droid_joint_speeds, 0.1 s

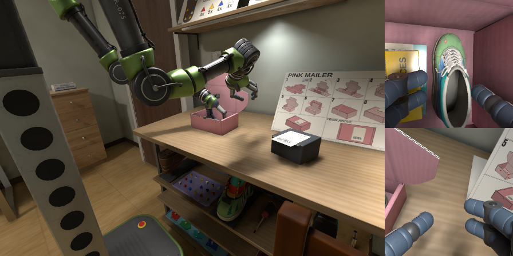R joints 15 6 101 42 -95 39, 616 -260 969, 70 4 -71, 36 -88 30, 32, tips 0 -25 145, 12 24 146, -12 24 146. L joints -24 21 58 57 -51 82, 601 -111 830, 30 -26 -92, -2 -96 26, 45, tips 0 32 146, 12 -31 146, -12 -30 146. Torso joints 714. Base. Camera -88 -705 1147, 60 72 -36, 74 -66 -9

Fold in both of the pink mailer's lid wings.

[0.06, 0.05, -0.07, 0.08, -0.13, -0.34, 0.74, 0.000, 0.000, 0.000, 0.000, 0.000, 0.000, 0.000, 0.000, 0.000, 0.00, -0.12, 0.59, -0.28, -0.27, 0.47, 0.64, 0.000, 0.000, 0.000, 0.000, 0.000, 0.000, 0.000, 0.000, 0.000, 0.000, 0.000, 0.000, 0.00]
